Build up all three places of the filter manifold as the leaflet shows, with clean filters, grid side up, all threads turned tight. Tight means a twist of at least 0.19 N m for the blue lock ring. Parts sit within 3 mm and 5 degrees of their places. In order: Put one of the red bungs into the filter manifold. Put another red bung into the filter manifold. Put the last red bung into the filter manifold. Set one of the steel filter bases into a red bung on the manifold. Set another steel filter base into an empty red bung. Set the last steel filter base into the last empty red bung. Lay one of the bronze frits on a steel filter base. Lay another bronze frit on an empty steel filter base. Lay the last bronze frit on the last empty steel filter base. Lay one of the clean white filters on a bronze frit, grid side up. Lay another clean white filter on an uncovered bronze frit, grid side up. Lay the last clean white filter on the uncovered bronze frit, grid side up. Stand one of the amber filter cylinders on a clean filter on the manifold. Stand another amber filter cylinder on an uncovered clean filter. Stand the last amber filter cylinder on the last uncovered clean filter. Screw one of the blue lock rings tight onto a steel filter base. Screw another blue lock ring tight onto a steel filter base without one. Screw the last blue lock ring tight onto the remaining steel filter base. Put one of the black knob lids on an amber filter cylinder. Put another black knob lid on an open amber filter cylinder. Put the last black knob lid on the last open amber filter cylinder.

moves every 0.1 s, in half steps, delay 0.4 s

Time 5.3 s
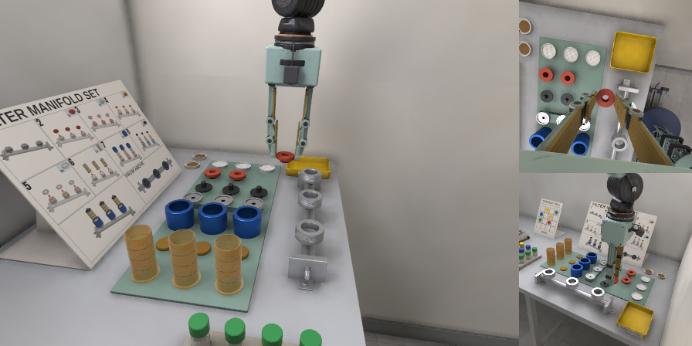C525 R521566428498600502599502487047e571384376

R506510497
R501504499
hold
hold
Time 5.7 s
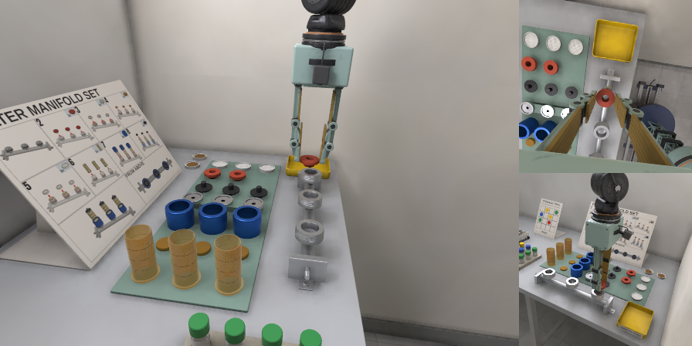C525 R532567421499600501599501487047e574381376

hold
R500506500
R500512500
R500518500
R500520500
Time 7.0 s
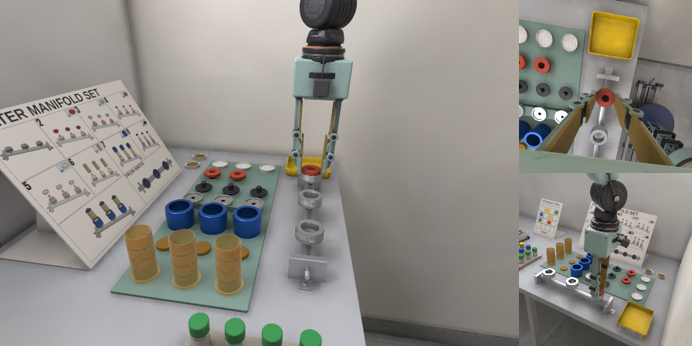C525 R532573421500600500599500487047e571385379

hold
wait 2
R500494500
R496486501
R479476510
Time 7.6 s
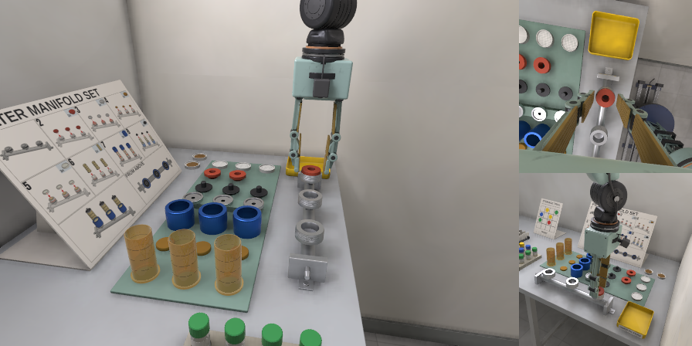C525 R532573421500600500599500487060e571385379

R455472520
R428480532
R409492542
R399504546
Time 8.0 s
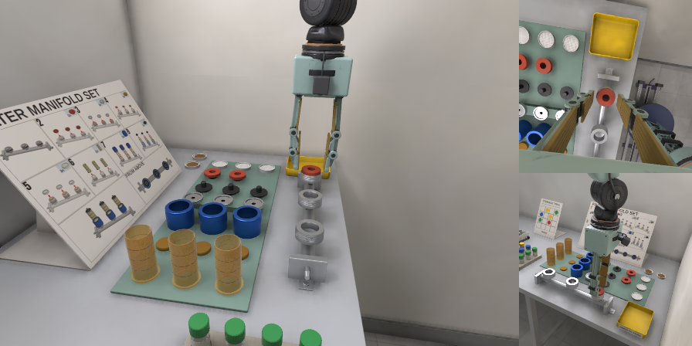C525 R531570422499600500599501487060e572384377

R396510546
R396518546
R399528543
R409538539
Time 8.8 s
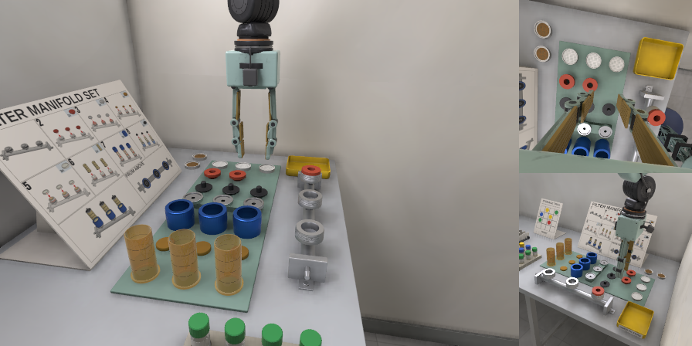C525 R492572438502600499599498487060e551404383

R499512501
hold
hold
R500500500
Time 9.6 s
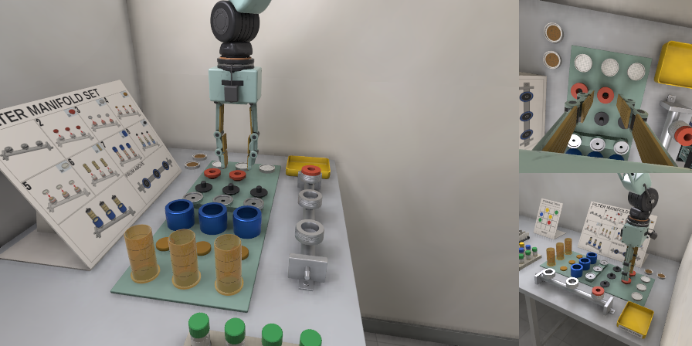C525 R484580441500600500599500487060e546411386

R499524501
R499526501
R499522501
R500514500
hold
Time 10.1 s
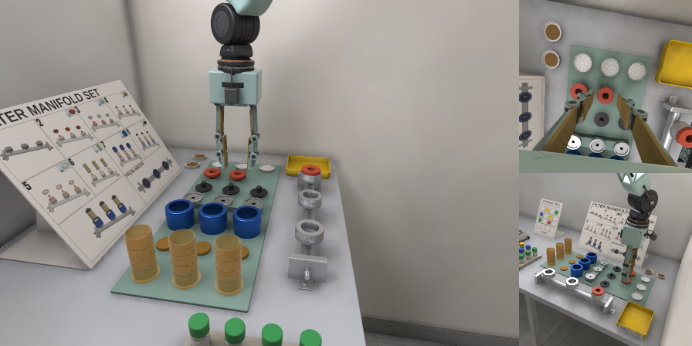C525 R484583441500600500599500487060e545413387

hold
hold
R500500500500500500483
hold
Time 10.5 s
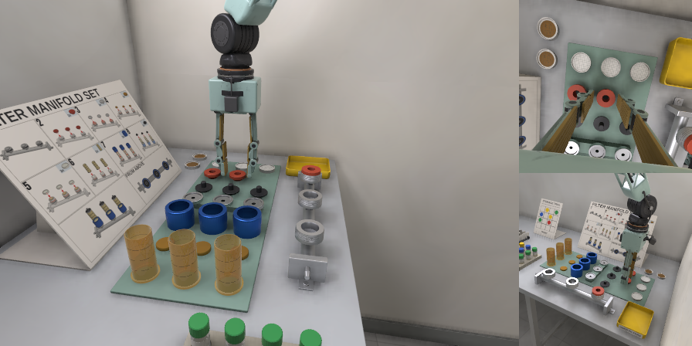C525 R484587442500600500599500487060e544416388

hold
hold
hold
hold
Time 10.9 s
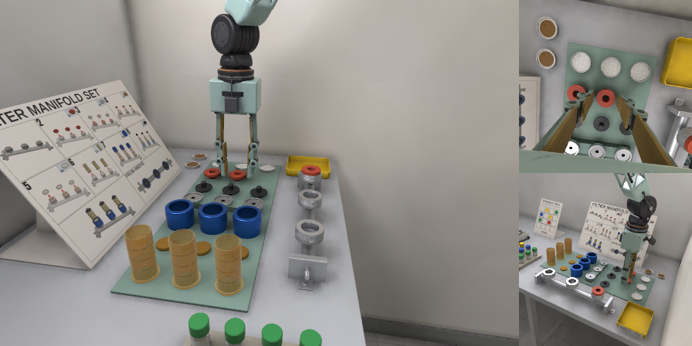C525 R484587442500600500599500487052e544415388

R500498500500500500495
R500494500
R507482493
R517470480
R531458463
R546456447
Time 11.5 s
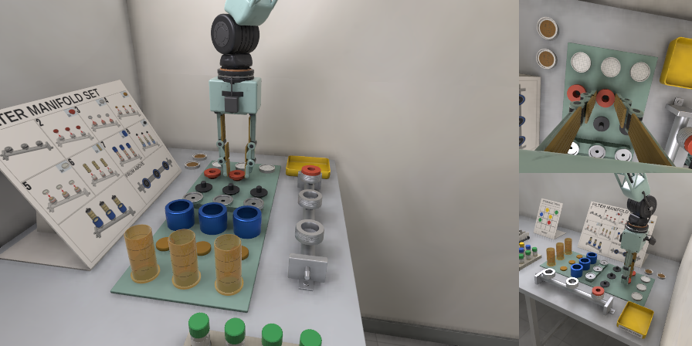C525 R484586442500600500599500487047e544415388

R557458432
R561462428
R561466428
R561470425
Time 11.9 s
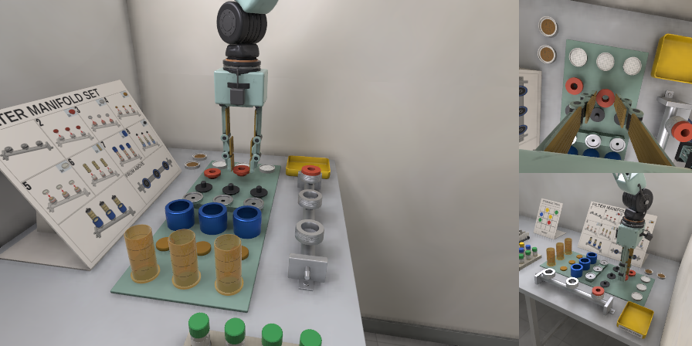C525 R490578434498600501599502487047e549404382

R563472424
R563474424
R563478424
R563482424
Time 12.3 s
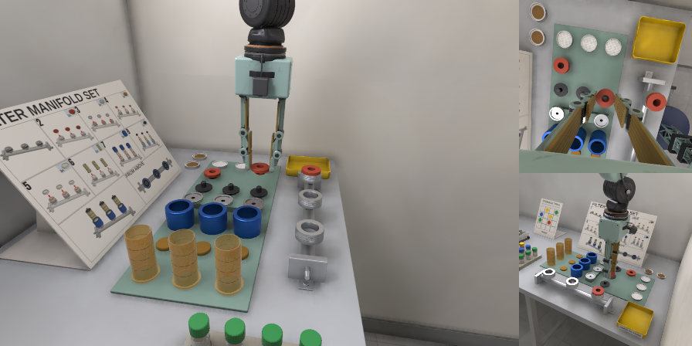C525 R504571419498600502599502487047e558390373

R561488428
R556496434
R543506449
R527512468
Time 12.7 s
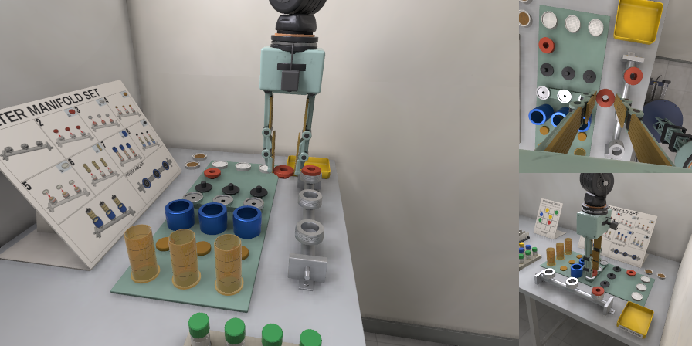C525 R518566403498600502599502487047e565379364

R513514485
R504510493
hold
hold
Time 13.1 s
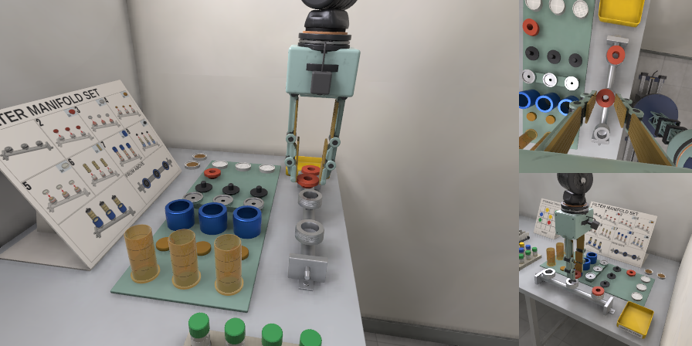C525 R527566392499600501599501487047e568375359

hold
R500508500
R500514500
R500520500
R500520500
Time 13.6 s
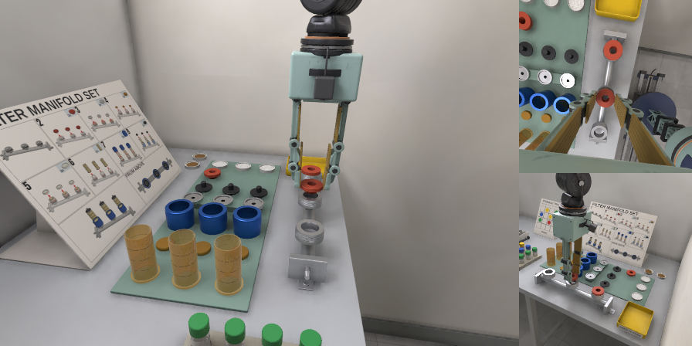C525 R528568391500600500599500487047e567376360

R500516500
R500510500
hold
hold
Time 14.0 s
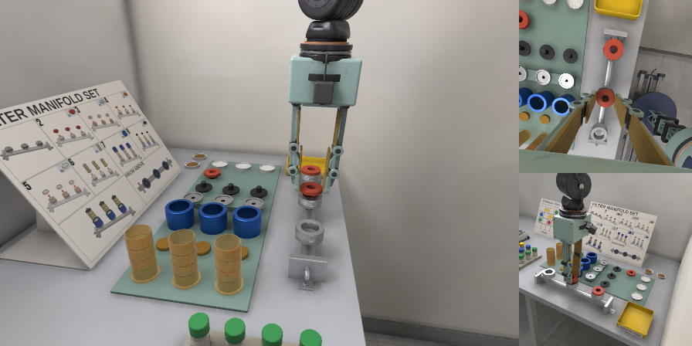C525 R528571391500600500599500487047e565379362

R500502500500500500513
hold
hold
hold
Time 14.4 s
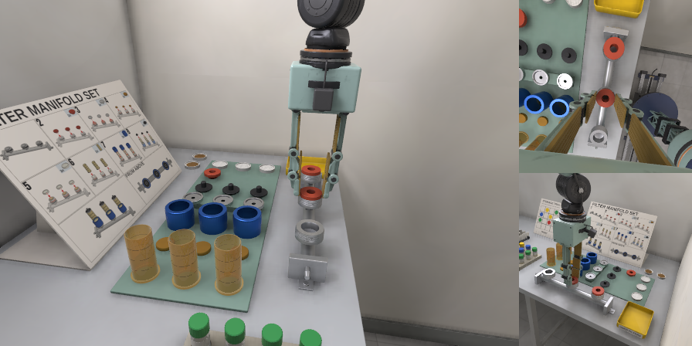C525 R528573391500600500599500487047e564379362

hold
hold
R500498500
R500494500
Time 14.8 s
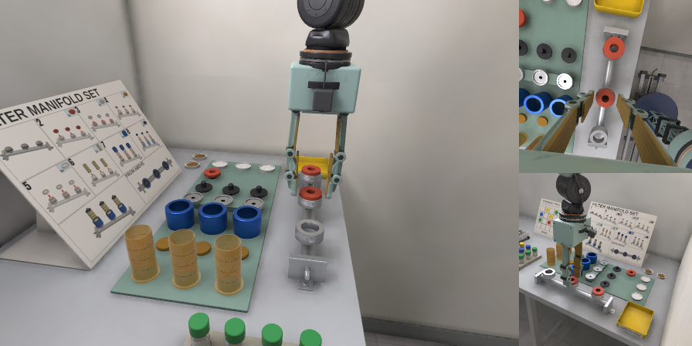C525 R528573391500600500599500487060e564380362

R499488501
R487476513
R472468525
R449474545
R432486559
R422498569
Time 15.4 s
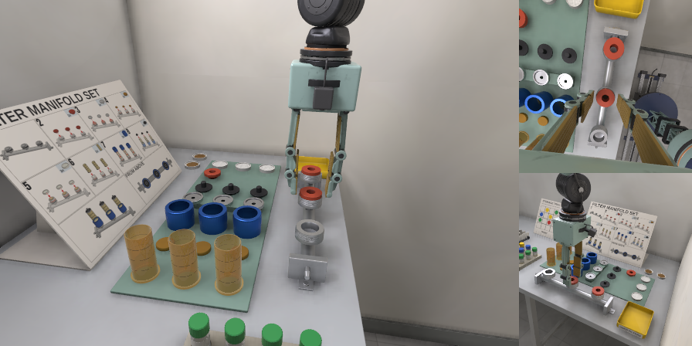C525 R528572391499600500599501487060e565379362

R420500570
R420506570
R420510570
R422514569
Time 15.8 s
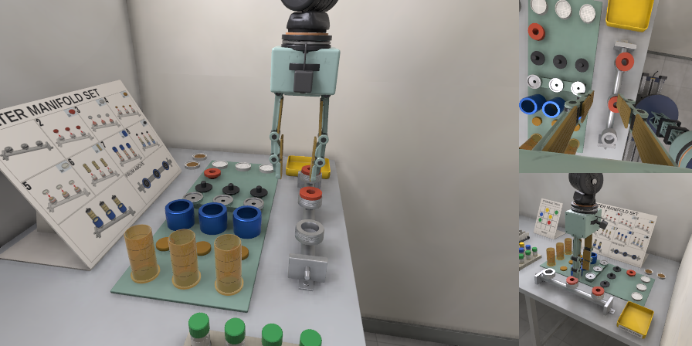C525 R516566402500600499599500487060e562382364

R422516569
R422518569
R422522569
R422526569
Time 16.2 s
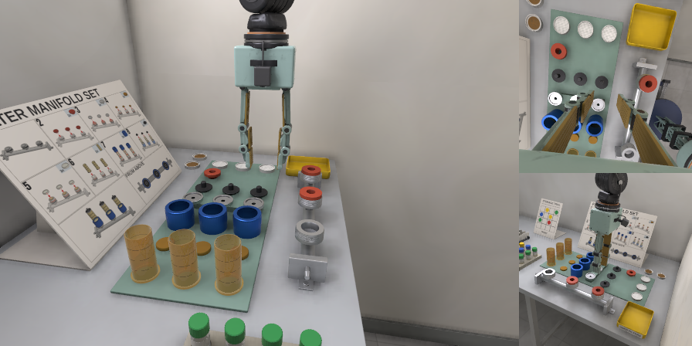C525 R499567416501600499599499487060e554392371

R423528567
R432530562
R442534552
R460532537
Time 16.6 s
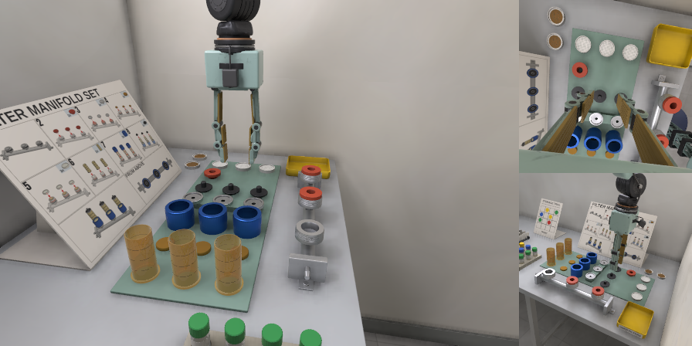C525 R482571431501600498599498487060e545406379

R476528521
R490516510
R497510503
hold
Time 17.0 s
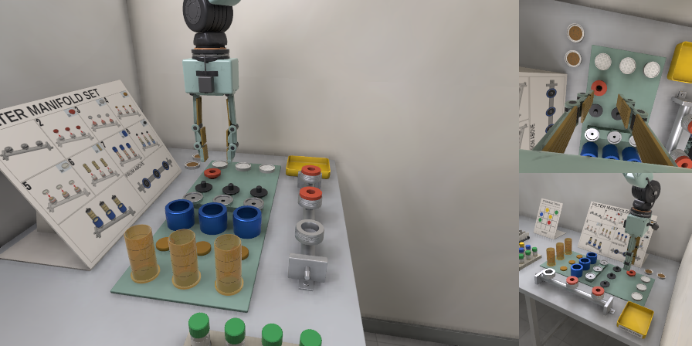C525 R469576441502600498599498487060e539418384

R500500500
hold
hold
R500508500
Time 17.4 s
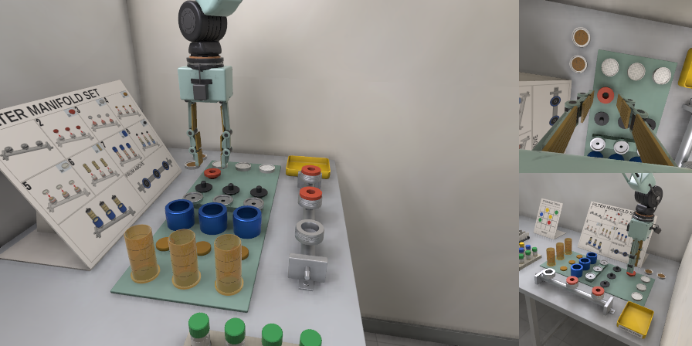C525 R466580444500600500599500487060e537422386

R500516500
R499526501
R499528501
R500524500
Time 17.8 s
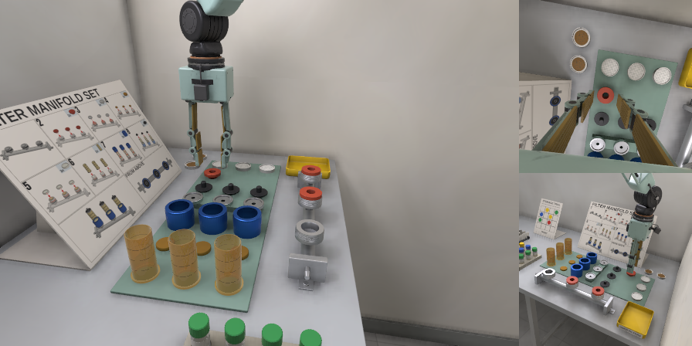C525 R466580444500600500599500487060e537422386

R501514499
hold
hold
hold
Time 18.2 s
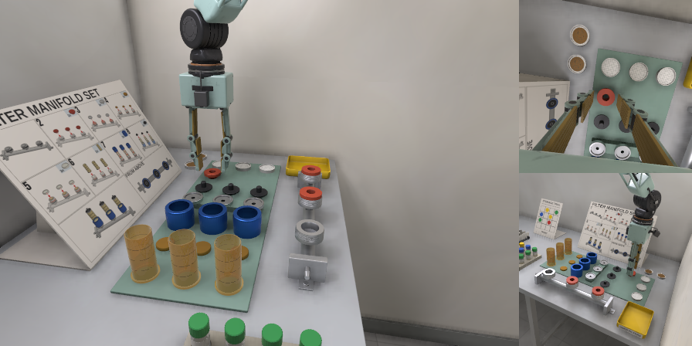C525 R466586444500600500599500487060e536425387

R499500501500500500483
hold
hold
hold
hold
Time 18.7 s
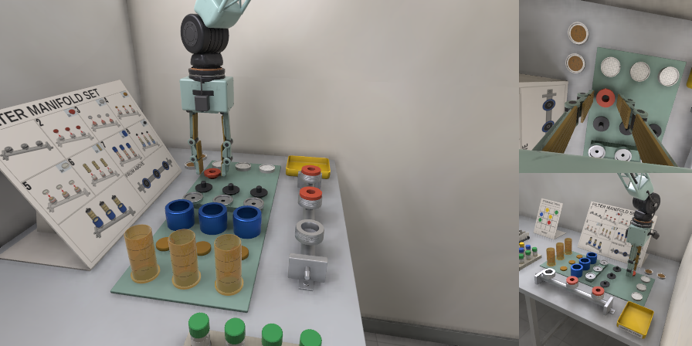C525 R466587444500600500599500487060e536426387

hold
R500496500500500500495
R500490500
R507478490
R517462475
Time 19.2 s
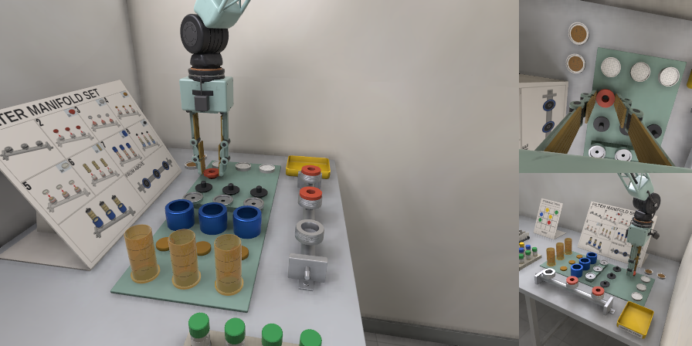C525 R466587444500600500599500487047e536426387

R531452455
R546452432
R556462417
R559468411
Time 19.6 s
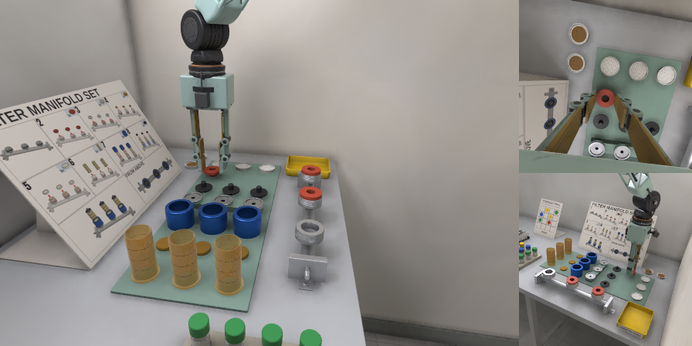C525 R468582442499600500599501487047e538421385

R560474410
R560478410
R560480410
R560484410
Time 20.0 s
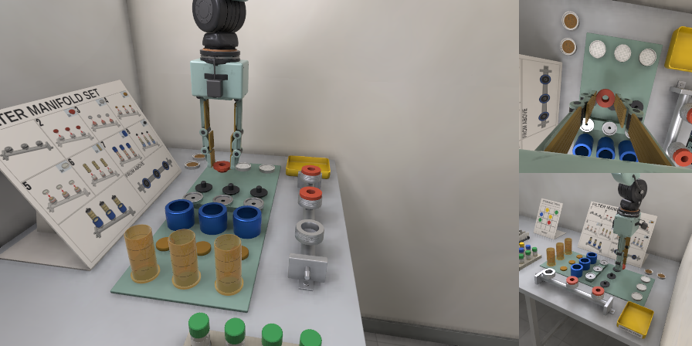C525 R479574426498600502599503487047e545403375

R561486408
R561488408
R561488408
R563490410
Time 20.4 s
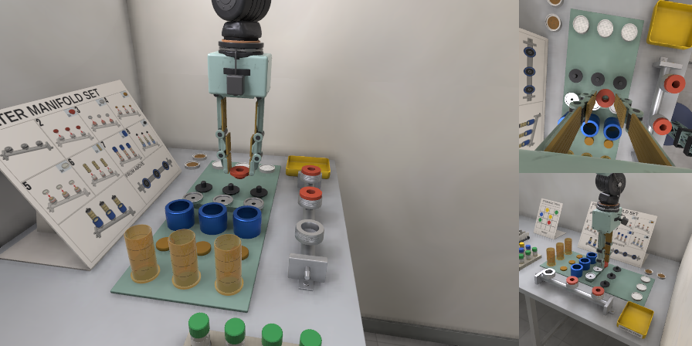C525 R492569407498600502599502487047e551390364

R561492408
R563496407
R559498411
R556502417
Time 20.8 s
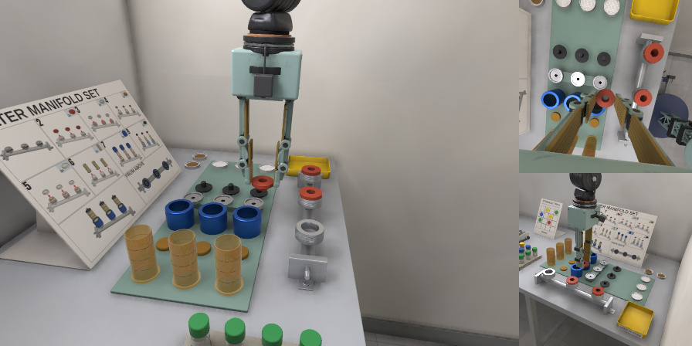C525 R505566388498600502599502487047e557380354

R546506432496500496500
R531510452
R519510473
R509508489
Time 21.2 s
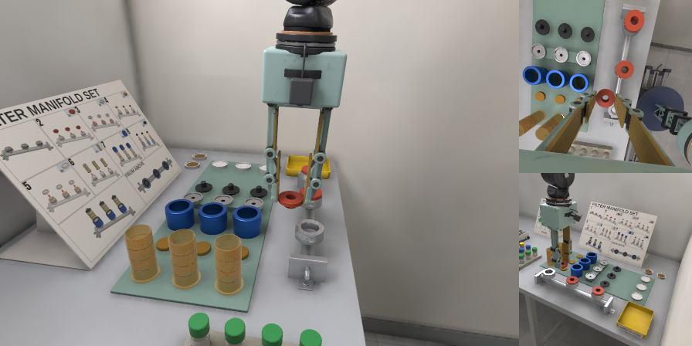C525 R518566369498600502599502487047e561373344

hold
hold
R499500499
hold
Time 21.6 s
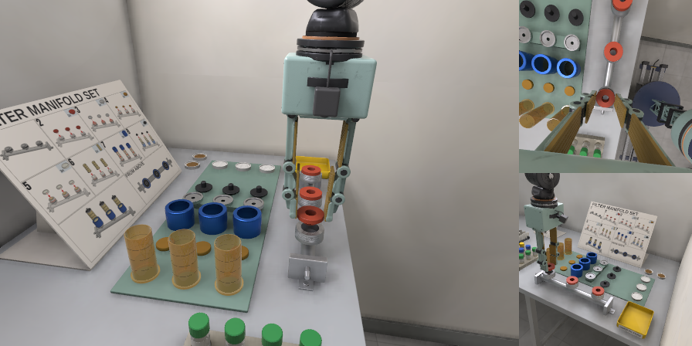C525 R523568362500600500599500487047e560373342

hold
R501506501
R501512501
R500518500
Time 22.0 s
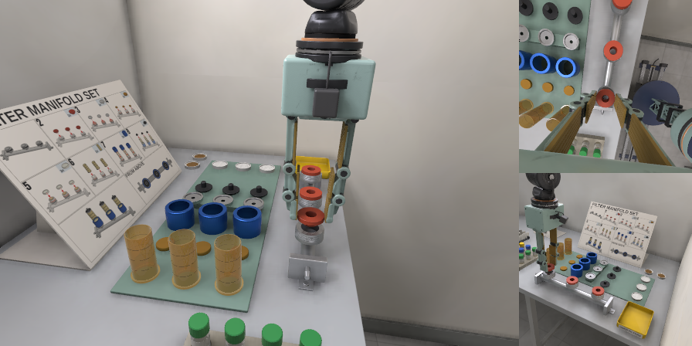C525 R523568362500600500599500487047e560373342

R500520500
R500518500
R500510500
R500502500
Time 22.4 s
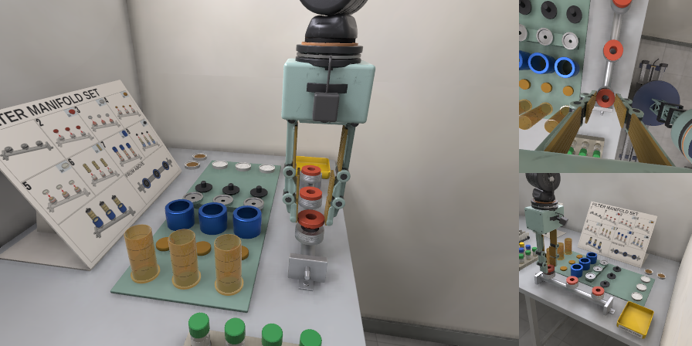C525 R523570362500600500599500487047e558375343

hold
R500500500
hold
R500500500500500500513
